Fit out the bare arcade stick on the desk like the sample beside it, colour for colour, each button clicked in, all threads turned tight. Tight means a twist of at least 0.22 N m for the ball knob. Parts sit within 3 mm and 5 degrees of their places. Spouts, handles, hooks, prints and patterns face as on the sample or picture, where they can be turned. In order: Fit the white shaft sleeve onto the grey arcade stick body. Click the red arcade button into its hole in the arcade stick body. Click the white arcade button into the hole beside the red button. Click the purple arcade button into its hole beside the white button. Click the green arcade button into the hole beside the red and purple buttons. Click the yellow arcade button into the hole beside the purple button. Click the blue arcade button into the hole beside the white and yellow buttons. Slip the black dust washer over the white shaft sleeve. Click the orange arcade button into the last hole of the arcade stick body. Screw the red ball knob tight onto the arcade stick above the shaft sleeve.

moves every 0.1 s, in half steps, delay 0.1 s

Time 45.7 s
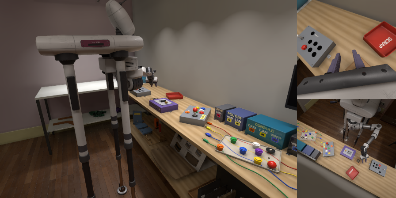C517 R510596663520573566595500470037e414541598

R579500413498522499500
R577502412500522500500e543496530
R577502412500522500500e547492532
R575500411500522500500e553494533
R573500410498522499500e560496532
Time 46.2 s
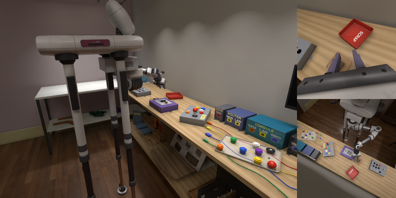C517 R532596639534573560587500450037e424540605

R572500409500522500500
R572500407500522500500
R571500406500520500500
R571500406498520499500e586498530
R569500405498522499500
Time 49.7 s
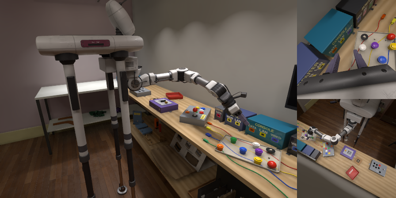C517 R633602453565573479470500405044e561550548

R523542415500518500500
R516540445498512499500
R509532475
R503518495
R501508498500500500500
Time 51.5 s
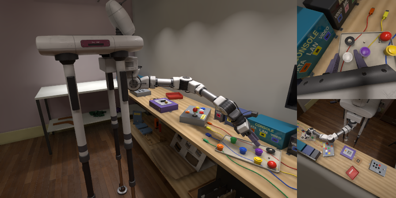C517 R638620435562573471458500409044e562563531

R500500500
R500500500500500500460
R500500500500500500460
R500500500500500500460
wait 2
R500500500500500500468
hold
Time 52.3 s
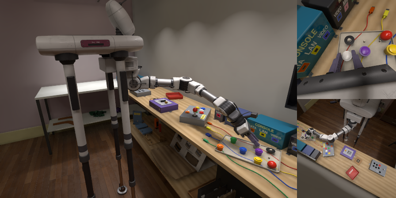C517 R638621435562573471458500409031e562563531

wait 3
R500482500
R500462504
R497438523500496500500e501458523
R492426545500490500500
R487420570500484500500
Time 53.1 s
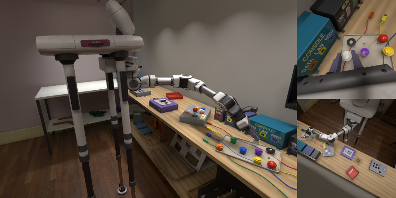C517 R638612438563573473460500408031e563559534

R482426584500480500500
R481430594500478500500
R479434598501476503500
R476442600501476503500
R471452605500476500500
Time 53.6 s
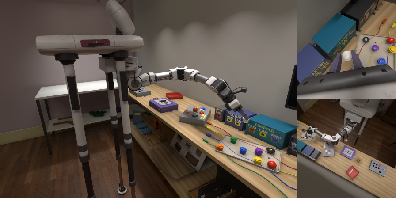C517 R632593461566573484477500403031e560547551

R469462608500476500500e467464578
R467472612502476501500e463468578
R465480613502476501500e458474578
R462488613500476500500e454480577
R461494615499476502500
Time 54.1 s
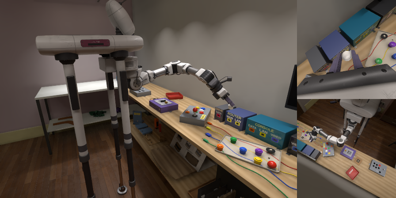C517 R623585489569573499498500400031e551539571

R459498614499478502500
R459500614500478500500
R457500613502478501500
R456502612502476501500
R456502612500476500500
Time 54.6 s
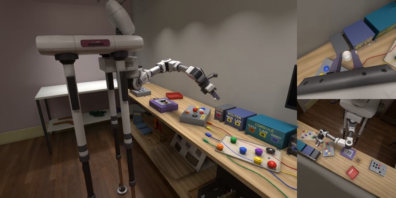C517 R612584518567573512517500402031e536536590

R454500611500478500500
R450500610499478502500
R449500609501478503500e414490554
R449500609500478500500
R447500608500478500500
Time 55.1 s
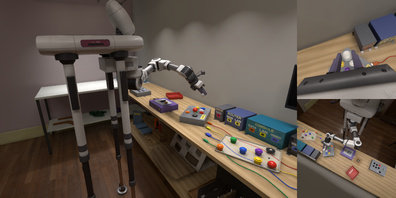C517 R601585544564573523535500406031e516535606

R443500606500476500500
R441500605502476501500
R441500605502478501500
R440500604500478500500
R438500603500478500500
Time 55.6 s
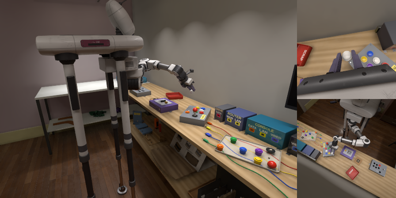C517 R584585574557573537554500416031e491536616

R435500599500478500500e396500508
R434500598500478500500
R432500597500478500500
R432500597501478503500
R430500596502478501500
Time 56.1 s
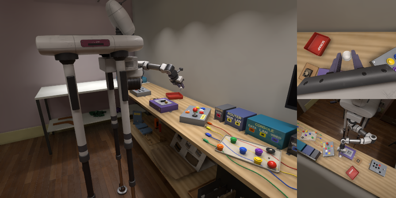C517 R567585600549573547570500428031e463538618

R428500595500478500500
R425500594500476500500
R425500594500476500500e418502472
R423500593500478500500
R421500592500478500500
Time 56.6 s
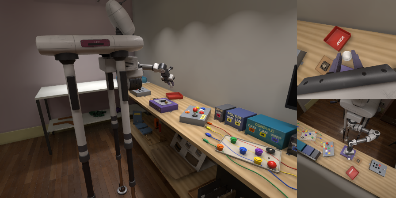C517 R547585624538573556583500444031e440540613

R419500588502478501500
R420500586502478501500
R418500585500478500500
R415500586500478500500
R416500584500478500500e458500468
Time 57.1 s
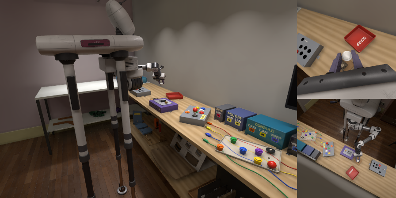C517 R526585647527573563592500461031e422543604

R416500584500478500500
R414504583502478501500
R413508582502478501500
R414512581500476500500
R413518578500476500500
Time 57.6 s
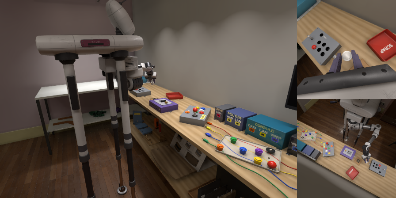C517 R503586668514573567598500480031e412545597

R412526575500478500500
R413532574502478501500
R413540569502478501500e490518493
R416548564500478500500
R420550559500478500500
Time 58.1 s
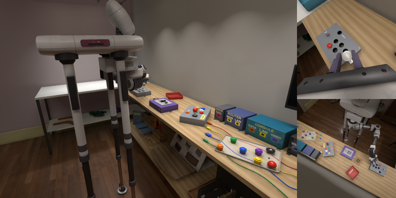C517 R480594687500573568600500500031e408550594

R429548553500480500500
R451542537502488501500
R472532519502494501500
R489518508
hold
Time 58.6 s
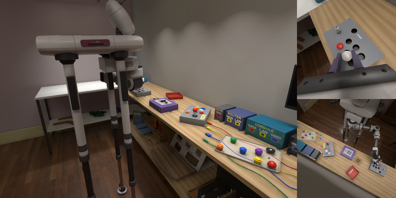C517 R467605697492573568599500512031e408556594

hold
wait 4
R498508508
R495516518
R494520524
R495520522
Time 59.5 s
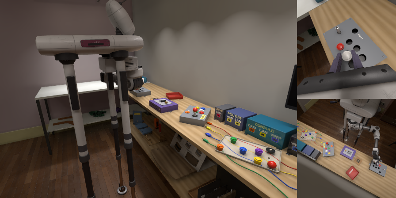C517 R466606699492573568599500512031e409558595

R497518514
R501516507
R501514503
R500512500
R499508497
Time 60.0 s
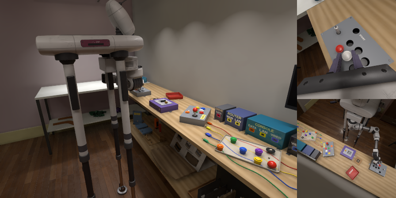C517 R466611702492573568599500512031e410560596

hold
hold
R500500500
R500502500
R500510500
R500520500
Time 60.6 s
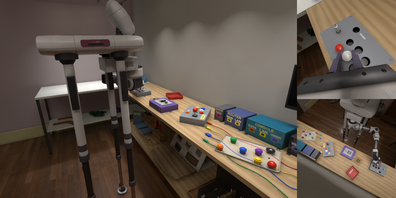C517 R466612702492573568599500512031e410561596

R500524500
R500524500
R501528498
R501538498496500500500
R501546498
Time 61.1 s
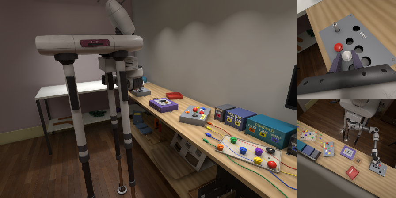C517 R466615702492571570599500512031e410563596

R501552498
R501552498
hold
hold
R501540498
R501528498e504494505
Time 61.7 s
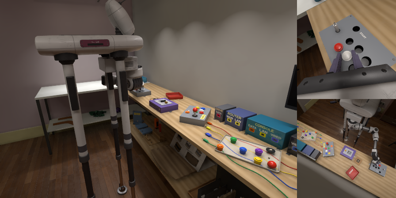C517 R466615702492570571599499512031e410565595

R501518498
R501510498
R501504498
R501498498496498500510
R501498498497498501506
